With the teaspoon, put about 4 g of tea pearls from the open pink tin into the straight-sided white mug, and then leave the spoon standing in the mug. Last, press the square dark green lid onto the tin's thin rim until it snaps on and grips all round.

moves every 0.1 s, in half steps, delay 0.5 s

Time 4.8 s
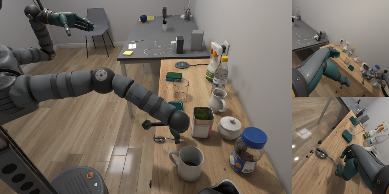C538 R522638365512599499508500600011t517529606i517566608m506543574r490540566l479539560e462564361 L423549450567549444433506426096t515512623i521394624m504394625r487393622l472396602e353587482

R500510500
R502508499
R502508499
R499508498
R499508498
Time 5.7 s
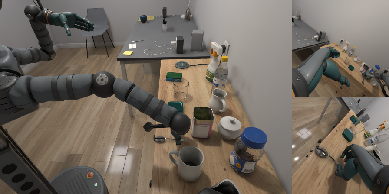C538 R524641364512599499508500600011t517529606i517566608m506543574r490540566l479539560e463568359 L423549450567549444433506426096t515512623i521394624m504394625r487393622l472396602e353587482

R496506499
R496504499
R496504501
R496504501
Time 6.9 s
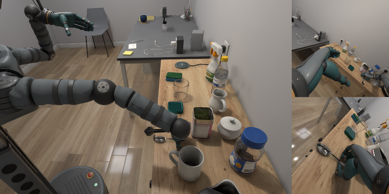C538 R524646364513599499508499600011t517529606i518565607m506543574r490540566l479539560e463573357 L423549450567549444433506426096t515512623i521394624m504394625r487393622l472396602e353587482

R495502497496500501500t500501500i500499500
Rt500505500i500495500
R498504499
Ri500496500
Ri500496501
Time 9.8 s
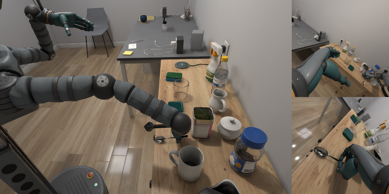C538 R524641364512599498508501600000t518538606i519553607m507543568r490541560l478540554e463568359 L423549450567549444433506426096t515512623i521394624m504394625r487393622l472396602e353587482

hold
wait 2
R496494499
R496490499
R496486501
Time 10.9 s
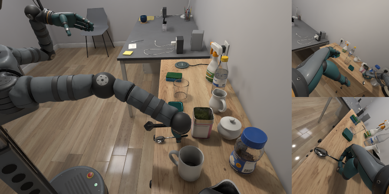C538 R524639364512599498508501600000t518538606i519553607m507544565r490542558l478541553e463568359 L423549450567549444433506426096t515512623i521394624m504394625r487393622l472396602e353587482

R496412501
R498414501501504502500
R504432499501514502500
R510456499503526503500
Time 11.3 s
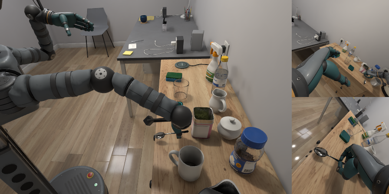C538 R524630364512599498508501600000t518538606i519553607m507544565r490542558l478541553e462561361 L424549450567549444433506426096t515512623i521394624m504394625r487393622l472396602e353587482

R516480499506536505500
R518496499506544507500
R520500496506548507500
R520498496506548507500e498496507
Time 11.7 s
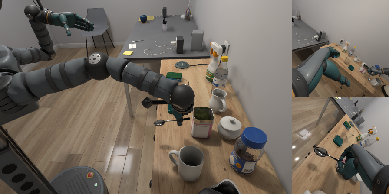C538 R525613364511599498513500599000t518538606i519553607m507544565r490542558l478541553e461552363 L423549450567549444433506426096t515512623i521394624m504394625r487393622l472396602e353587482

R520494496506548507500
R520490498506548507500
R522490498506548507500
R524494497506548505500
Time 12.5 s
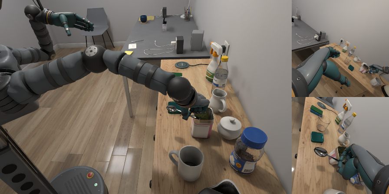C538 R534609363501600503573497568000t518538606i519553607m507544565r490542558l478541553e459549367 L423549450567549444433506426096t515512623i521394624m504394625r487393622l472396602e353587482

R526510495508550506500e503520497
R519510494508550506500
R512510497506548507500
R506512498506544505500
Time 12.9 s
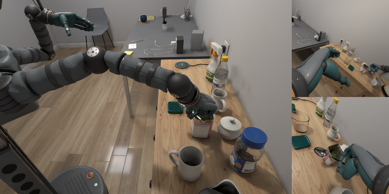C538 R542611362498600508594499533000t518538606i519553607m507544565r490542558l478541553e460553369 L423549450567549444433506426096t515512623i521394624m504394625r487393622l472396602e353587482

R502510501505534503500
R500506500502524501500
R498500499501512502500
hold
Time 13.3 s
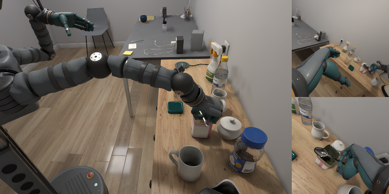C538 R546613361497599514600503501000t518538606i519553607m507544565r490542558l478541553e460557369 L423549450567549444433506426096t515512623i521394624m504394625r487393622l472396602e353587482

R496498499
hold
R496500499
R494504500502500499500
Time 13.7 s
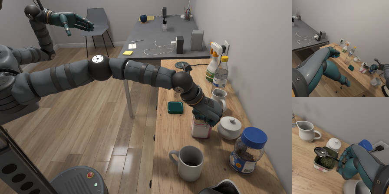C538 R547615362498599517598505482000t518538606i519553607m507544565r490542558l478541553e460559371 L423549450567549444433506426096t515512623i521394624m504394625r487393622l472396602e353587482

R492508500504500501500
R490512501
R490512501502500501500
R492508500
R496504499
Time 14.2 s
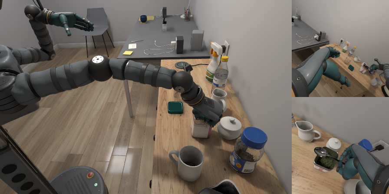C538 R547615361497599517598505483000t518538606i519553607m507544565r490542558l478541553e460560371 L423549450567549444433506426096t515512623i521394624m504394625r487393622l472396602e353587482

hold
R496500499
hold
hold
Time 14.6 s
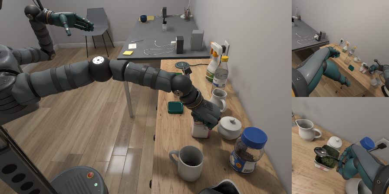C538 R546618362497598519598507483000t518538606i519553607m507544565r490542558l478541553e460561371 L423549450567549444433506426096t515512623i521394624m504394625r487393622l472396602e353587482

hold
Rt500501500i500499500
Rt500499500i500501500
Rt500498500i500502500
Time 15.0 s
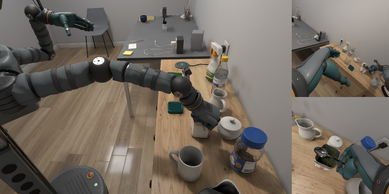C538 R546618362497598519598507483000t518538606i519553607m507544565r490542558l478541553e460561371 L423549450567549444433506426096t515512623i521394624m504394625r487393622l472396602e353587482

R496498501t500497500i500502500
Rt500497500i499503500
Rt500495500i499507500m500500501r500500501l500500501
Rt500492501i499510500m500500502r500498503
Rm500500506r500497504l501497503
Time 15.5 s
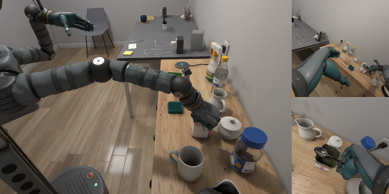C538 R546618362496598519598507483000t518537606i519554607m507544565r490542558l478541553e460561371 L423549450567549444433506426096t515512623i521394624m504394625r487393622l472396602e353587482

Rt500496500i499505501m500500506r500498504l501498504
Rm500500505r500500502l500500502
R496496499m500500503r500500502l500500502
Rr500500502
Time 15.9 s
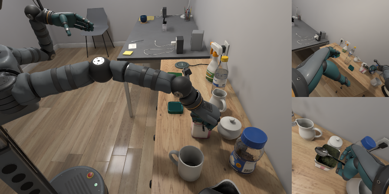C538 R546618362496598519598507483007t517531606i518561607m507544566r490541559l478541553e460561371 L423549450567549444433506426096t515512623i521394624m504394625r487393622l472396602e353587482

Rl501499503
Rl501500502
Rr500501501
R496496499r500501501
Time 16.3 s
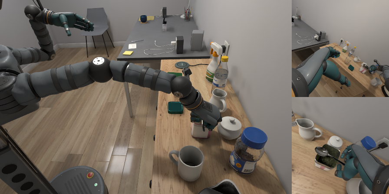C538 R546618362496598519598507483013t518527606i517566608m507544573r490539563l478540557e460561371 L423549450567549444433506426096t515512623i521394624m504394625r487393622l472396602e353587482

R496490499
R496484499502500499500
R494470495506506500500
R495458489515516502500
R493456483528528502500e500470487
R489460478537538504500e499468488
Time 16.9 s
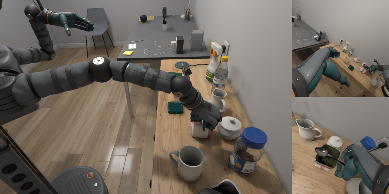C538 R546618362496598519598507483013t518527606i517566608m507544574r490540566l479539559e460560371 L423549450567549444433506426096t515512623i521394624m504394625r487393622l472396602e353587482

R482468482543544504500e495468497
R476476490545546503500
R472482498547548503500
R470486498547548503500
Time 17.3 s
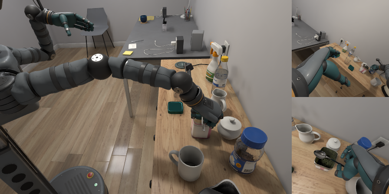C538 R546611361498596528596509475013t518527606i517566608m507544574r490540566l479539559e460555370 L423549450567549444433506426096t515512623i521394624m504394625r487393622l472396602e353587482

R469488501547548503500
R470488503545548505500
R470490503545546505500
R471490502543542504500e484470509
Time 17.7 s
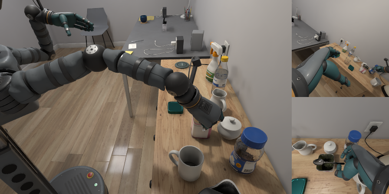C538 R543604358510582556583524450013t518527606i517566608m507544574r490540566l479539559e457548372 L423549450567549444433506426096t515512623i521394624m504394625r487393622l472396602e353587482

R478492502532532503500e485474506
R484494503520522503500
R492496502509510502500
hold
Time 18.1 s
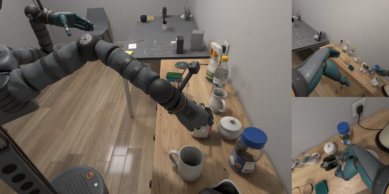C538 R538601359533559574560547436013t518527606i517566608m507544574r490540566l479539559e453541376 L423549450567549444433506426096t515512623i521394624m504394625r487393622l472396602e353587482

R498500499
hold
hold
Rt500498504i500504506m499500505
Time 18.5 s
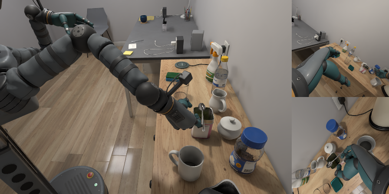C538 R534599360549543576544563436013t518527606i517566608m507544574r490540566l479539559e451537377 L423549450567549444433506426096t515512623i521394624m504394625r487393622l472396602e353587482

Rt500488514i500516515m499501521
Rt500475517i503530516m498522542
Rt499467512i506532509m500555544
Rt500474504i505518502m501553528
Rt498487499i504506500m502539508
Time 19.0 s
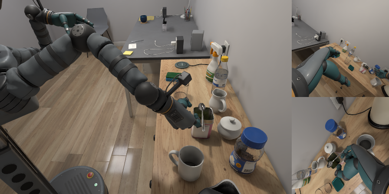C538 R534599360548543576545563436016t518526609i517569612m506543577r490540566l479539559e451537377 L423549450567549444433506426096t515512623i521394624m504394625r487393622l472396602e353587482

Rt498495498i502503499m501517499
Rm500508499
hold
Rt500503501i500501500m500498500
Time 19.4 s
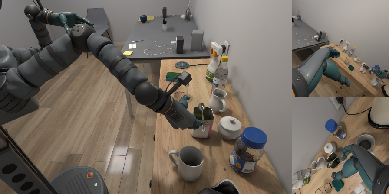C538 R534599360548544576545563436088t517493625i522603625m505589626r490540566l479539559e451537377 L423549450567549444433506426096t515512623i521394624m504394625r487393622l472396602e353587482

R495500497504504499500t500512502i500495500m500492500
R494504495510510499500t500518501i500490500m500488500
R492512494521522502500i500489499m500488500
R489518493532532503500t500511500i500490500m500488500
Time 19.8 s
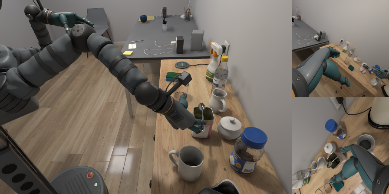C538 R534599360548544576545563436096t515489623i523603625m506606625r490540566l479539559e451537377 L423549450567549444433506426096t515512623i521394624m504394625r487393622l472396602e353587482

R488520489538540503500t500511500i500488500m500488500
R488522489540542503500t500514500i500487500m500488500
R486522489542544502500t500513500i500489500m500488500
R487524491543544504500t500510500i500488500m500488500
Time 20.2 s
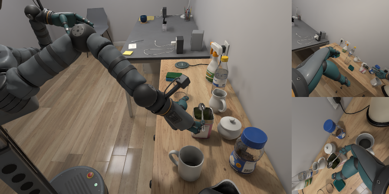C538 R534601359557535574536570439071t515506624i523591625m506593625r490540566l479539559e451537377 L423549450567549444433506426096t515512623i521394624m504394625r487393622l472396602e353587482

R487524491543544504500t500509500i500488500m500488500
R487522491540542503500t500504500i500492500e503496489
R489520491540542503500t500504499i500498499m500498499
R489520493543544504500t500501500i500497500m500498500
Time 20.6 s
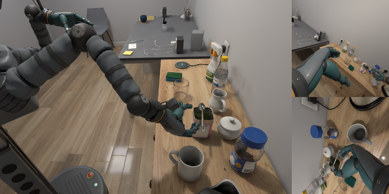C538 R533605357576517562520586452044t515519624i523578625m506579625r490540566l479539559e451536376 L423549450567549444433506426096t515512623i521394624m504394625r487393622l472396602e353587482

R494522495538540503500t500501500i500498500
R500522500534534502500t500507498i500495499m500496499r500500498l500500499
R509524508523524501500t500502500i500499500m500498500r500500501l500500501
R519526515513514502500t500503500i500499500m500499500r500500501l501500500
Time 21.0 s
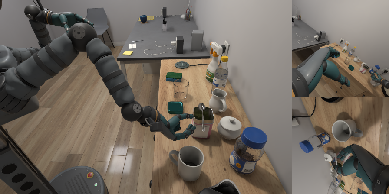C538 R531610353594502533504598482025t515528624i523567625m506568625r490540566l479539559e452535374 L423549450567549444433506426096t515512623i521394624m504394625r487393622l472396602e353587482

R522522517t500496501i500502501m500501501l500500501
R516514512t500501500i500499500m500499500
R508506506500500500500t500498500i501500500
hold
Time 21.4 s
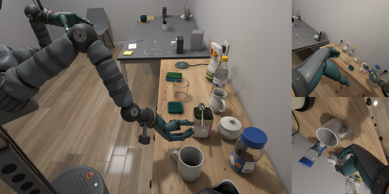C538 R532614353599499512501600502018t515532623i523563625m506565624r490540565l479539559e453537373 L423549450567549444433506426096t515512623i521394624m504394625r487393622l472396602e353587482

hold
hold
Ri499500500
hold
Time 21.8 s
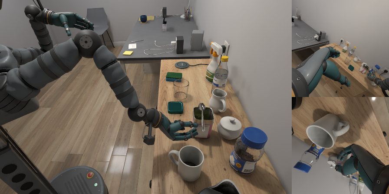C538 R536618356600499510500600505019t515530624i524564625m506565625r490540566l479539560e454541374 L423549450567549444433506426096t515512623i521394624m504394625r487393622l472396602e353587482

hold
R500498500
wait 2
R504498501
R513498500
R519498501e506516500
R523498501e505522509
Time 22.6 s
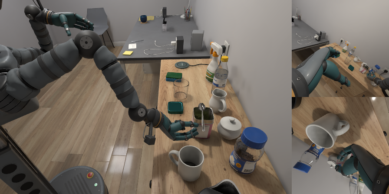C538 R537618356600499510500600505020t515529624i523564625m506564625r490540566l479539560e454541373 L423549450567549444433506426096t515512623i521394624m504394625r487393622l472396602e353587482

R521498502e504520507
R517498501e505516503
Re502510501
hold
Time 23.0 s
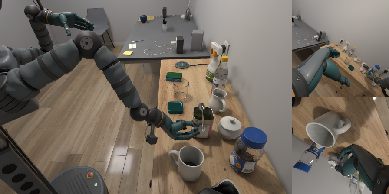C538 R539618356600499510500600505020t515529624i523564625m506564625r490540566l479539560e455542373 L423549450567549444433506426096t515512623i521394624m504394625r487393622l472396602e353587482

R498498501
hold
Rt500501500i500498500m500498500
Rt500504500i500496500m500496500
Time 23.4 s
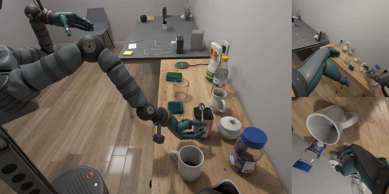C538 R544618356600499510500600505020t515529624i523564625m506564625r490540566l479539560e456545374 L423549450567549444433506426096t515512623i521394624m504394625r487393622l472396602e353587482

Ri500496500m500496500
Ri500496500m500496500
Rt500503500i500496500m500496500
Ri500495500m500496500
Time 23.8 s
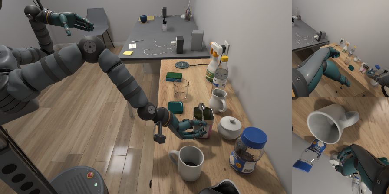C538 R544618356600499510500600505019t515529624i523563625m506563625r490540566l479539560e456545374 L423549450567549444433506426096t515512623i521394624m504394625r487393622l472396602e353587482

Rt500503500i500495500m500496500
Rt500503500i500495500m500496500
Rt500503500i500495500m500496500
Rt500503500m500495500
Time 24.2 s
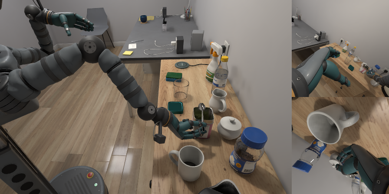C538 R544618356600499510500600505011t515533624i523559625m506559625r490540566l479539560e456545374 L423549450567549444433506426096t515512623i521394624m504394625r487393622l472396602e353587482

Rt500503500
Rt500502499i500498499m500500499
Rt501508497i499495498m500498498r500500498l500500498
Rt501514495i498493497m500495497r500500497l501500497
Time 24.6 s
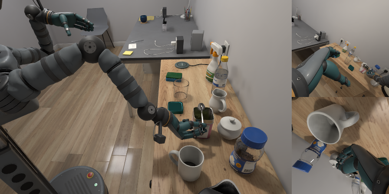C538 R544618356600499510500600505001t515537624i524552626m506553625r490540566l479539560e456545374 L423549450567549444433506426096t515512623i521394624m504394625r487393622l472396602e353587482

Rt501514495i498493497r500500497
Ri498492497m499495497r500500497l501501497
R496494499503500503500r500500497
R496490499504500507500r500500497l500500498e500482485
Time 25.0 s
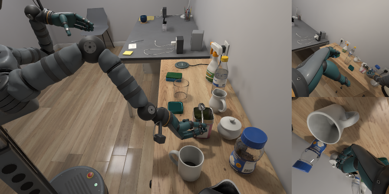C538 R544618356600499510500600505000t515538624i524551625m506552625r490540566l478539560e456545374 L423549450567549444433506426096t515512623i521394624m504394625r487393622l472396602e353587482

R499482496503496512500r500500497l500500498e501476475
R503476491502492514500e502472464
R512474478493484511500t502513495r500501497l500501498e506482463
R517474466481478506500e509498472
